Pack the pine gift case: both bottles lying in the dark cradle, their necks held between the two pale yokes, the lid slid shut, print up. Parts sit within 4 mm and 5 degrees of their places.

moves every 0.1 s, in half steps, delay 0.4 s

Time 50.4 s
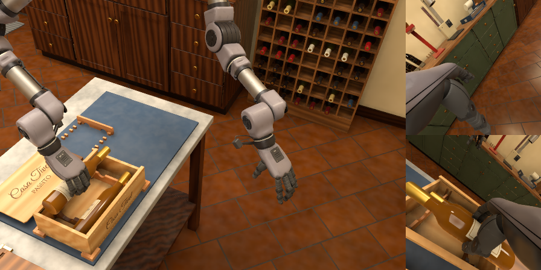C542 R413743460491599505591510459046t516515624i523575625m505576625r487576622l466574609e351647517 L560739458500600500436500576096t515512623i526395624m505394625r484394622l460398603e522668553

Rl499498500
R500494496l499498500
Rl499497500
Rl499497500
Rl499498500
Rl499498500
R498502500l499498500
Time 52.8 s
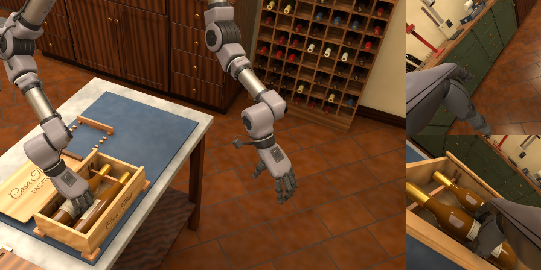C542 R412765460491600504591510460046t515514624i523575625m505575625r487576622l466574609e366664523 L560739458500600500436500576096t515512623i526395624m505394625r484394622l460398603e522667553

R498502500t501500500i500499500m500499500r500499500
Rt500499500i500501500m500501500r500501500l500501500
Ri500501500r500501500
Rt500500499i500501500m500503500r500502500l500502500
R498498500t500499500i500501500r500502500l500502500
R498492500t500495500i501505500m500507500r500505500l499505500
R498484500i501507500m500508500l499506500
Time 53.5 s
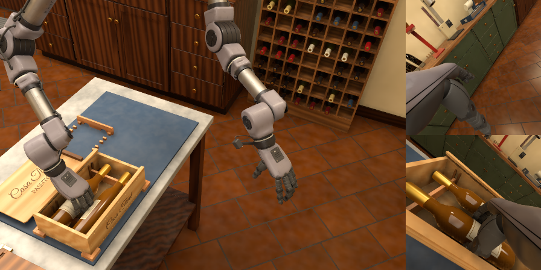C542 R412765460492600504591509461048t515513625i523576626m505575626r487577622l466575609e366664523 L560739458500600500435500576096t515512623i526395624m505394625r484394622l460398603e522668553

R500470500t499495499i500505499m500508499
R498454500t499496499i500501500m500507499l499503500
R496444504500496500500m500503499
R495438508500492498500m500498500
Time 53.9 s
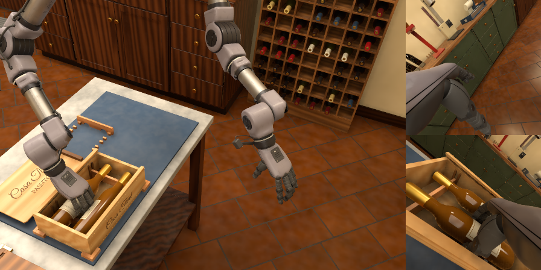C542 R412764460492600504591509460053t516512625i524581626m505579626r486581622l465579609e365664523 L560739458500600500436500576096t515512623i526395624m505394625r484394622l460398603e522668553

R498442516500486498500t500499500
R501456526502478498500m500497501
R500468538502472498500t500502501
R497478548500466498500
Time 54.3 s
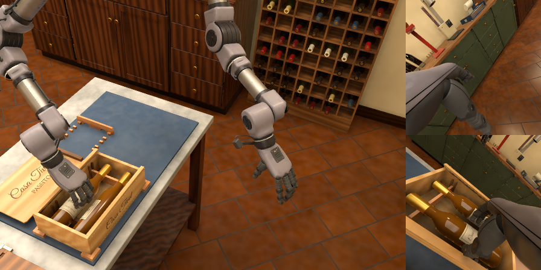C542 R412752461492600503593509463059t515510624i524582626m505585625r486582622l465582609e356654521 L560739458500600500436500576096t515512623i526395624m505394625r484394622l460398603e522668553

R498484554500464498500t500502500
R498488560502462498500
R497492564502462498500
R495496566502464498500
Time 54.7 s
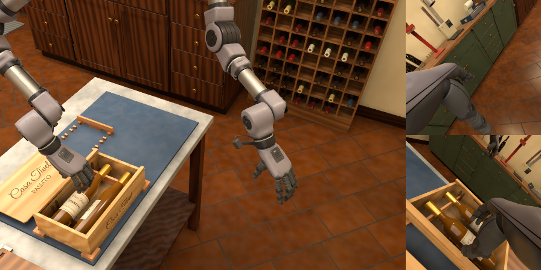C542 R412745468492600502598508483057t515510625i524582626m505582626r486582622l465582609e349644517 L560739458500600500436500576096t515512623i526395624m505394625r484394622l460398603e522668553

R495498570502464498500
R494500572502462498500
R494502572502462498500
R494504572502464498500
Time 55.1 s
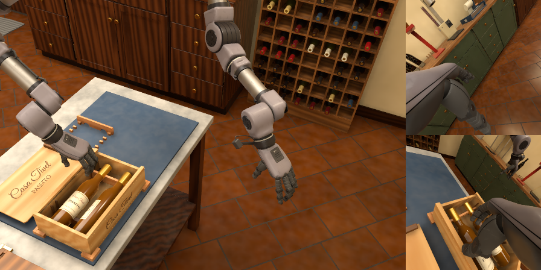C542 R411743484493600500599507514055t515512624i524582626m505582626r486582622l465582609e346639517 L560739458500600500436500576096t515512623i526395624m505394625r484394622l460398603e522668553

R494506574502464498500
R494508576502464498500
R494510578502464498500
R491514582502464498500
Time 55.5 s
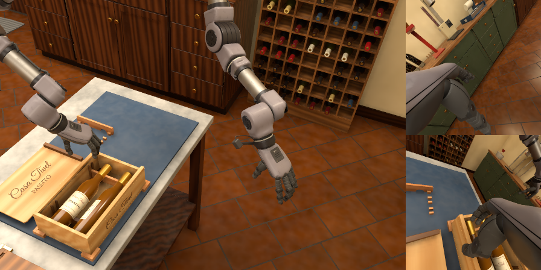C542 R410743498495600499592505538055t515512624i524582626m505582626r486582622l465582609e345639524 L560739458500600500435500576096t515512623i526395624m505394625r484394622l460398603e522668553

R491516582502464498500
R493516582502464498500
R493518582504464498500
R491522584504464498500
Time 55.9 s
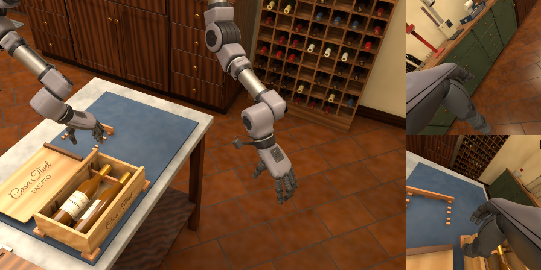C542 R409746518497600498576503565055t515512624i524582626m505582626r486582622l465582609e348644539 L560739458500600500436500576096t515512623i526395624m505394625r484394622l460398603e522668553

R491526584502464498500
R491528588502464500500
R491530586502464500500
R492530578504468500500
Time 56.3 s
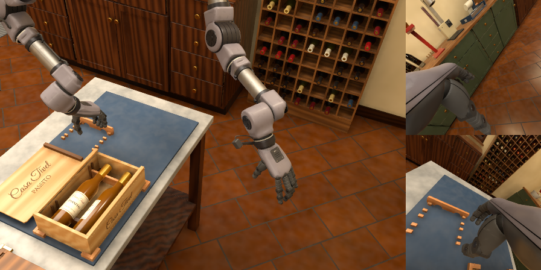C542 R407750536500600500555500584055t515512624i524582626m505582626r486582622l465582609e357649558 L560739458500600500436500576096t515512623i526395624m505394625r484394622l460398603e522668553

R493528564504474500500
R495522548502480500500
R497514530500488500500
R499506512500494500500
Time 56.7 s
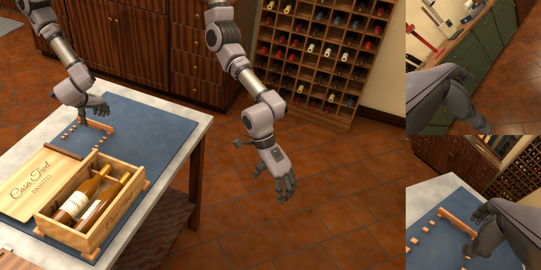C542 R405756552500600502534498594055t515512624i524582626m505582626r486582622l465582609e372652576 L560739458500600500435500576096t515512623i526395624m505394625r484394622l460398603e522668553

R498502500
hold
hold
hold
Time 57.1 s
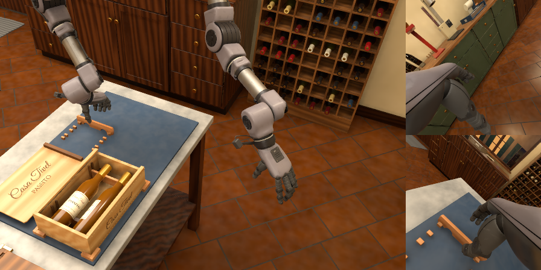C542 R405759560501600502524498597055t515512624i524582626m505582626r486582622l465582609e378653581 L560739458500600500435500576096t515512623i526395624m505394625r484394622l460398603e522668553

hold
R500510500500502500500t500502500i500498500m500498500r500498500l501497500
R502522502t500505500i500495500m500495500r500495500l501494500
R502532500m500495500l501494500
R502538500t500505500i500495500m500494500r500495500l501494500
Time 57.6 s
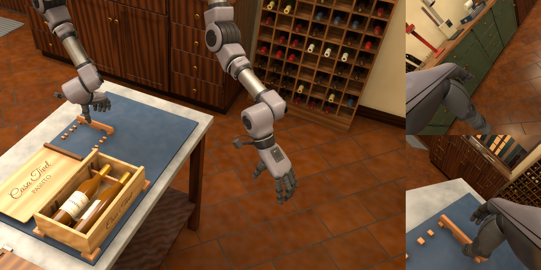C542 R405759559501600502524497597055t515512624i524582626m505582626r486582622l465582609e378653581 L560739458500600500436500576096t515512623i526395624m505394625r484394622l460398603e522668553

R500532500t500504500i499494500m500494500r500494500l501494500
R500520500t500504500i499494500m500494500r501494500l501495500
R500510502t500504500i499494500m500494500r501494500l501495500
R500504500t500504500i499494500m500494500r501494500l501495500
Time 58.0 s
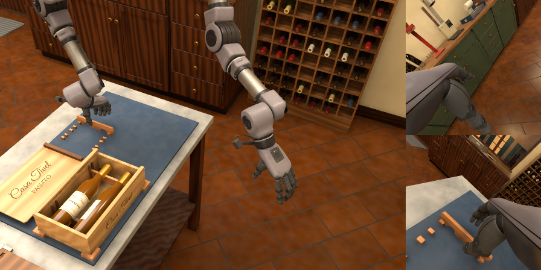C542 R405767560501600502524497597044t515517624i523576626m505576626r487576622l466575609e380657579 L560739458500600500435500576096t515512623i526395624m505394625r484394622l460398603e522668553

Rt500504500i499494500m500494500r501494500l501495500
Rt500504500i499494500m500494500r501494500l501495500
Rt500504500i499494500m500494500r501494499l501496500
Rt500504500i499493500m500494500r501494499l501496500
